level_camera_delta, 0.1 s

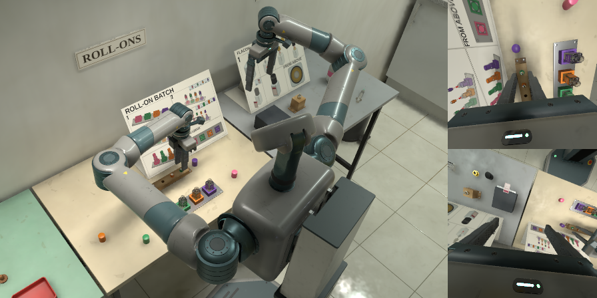R 203 1020 1352, 0 100 1, -63 1 -78, 128. L -87 1274 1121, 0 100 0, 66 0 -75, 31. Base. Camera 2137, 5 72 69, 100 -6 0

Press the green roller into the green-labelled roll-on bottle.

R500500500 L500504500501500500500 B500500500
